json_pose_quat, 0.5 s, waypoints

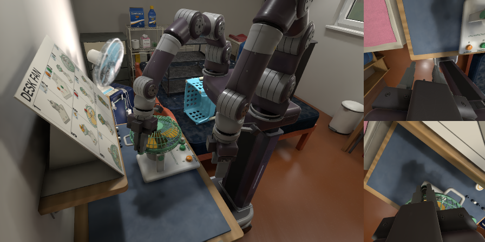R 514 100 235, 19 19 -96, 71 -70 0, 14. L 318 311 283, -1 0 -100, -31 -95 0, 45. Base. Camera 605 650 754, -34 -74 -58, -93 37 6
{"right": {"position": [0.514, 0.100, 0.235], "rotation": [0.050, -0.914, -0.382, -0.122], "gripper": 0.014}, "left": {"position": [0.318, 0.311, 0.283], "rotation": [0.002, 0.988, -0.157, -0.003], "gripper": 0.045}, "base": [0.000, 0.000, 0.000]}

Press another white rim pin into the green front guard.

{"right": {"position": [0.514, 0.101, 0.235], "rotation": [0.050, -0.914, -0.383, -0.122], "gripper": 0.030}, "left": {"position": [0.320, 0.311, 0.283], "rotation": [0.002, 0.988, -0.157, -0.004]}}
